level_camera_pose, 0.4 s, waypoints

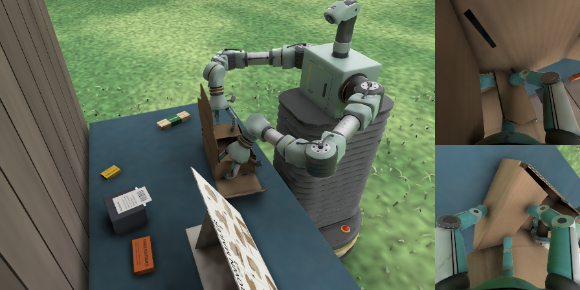R -10 767 1115, 9 93 -36, 21 -37 -90, 79, tips 0 -48 146, 41 24 147, -41 24 147. L -5 841 915, -53 83 -16, 29 0 -96, 1, tips 0 12 132, 2 -4 131, -8 -3 131. Base. Camera 853, -2 61 79, 100 3 0
R497692529509593464521463410079t500500500i500500500m500500500 L499710479447583484529500404001t500500500i500500500m500500500 B500500500

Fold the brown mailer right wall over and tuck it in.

R497702529502600491523491403078t500501500m500499499 L499713479445582484528500404010t500481486i484512478m522511479
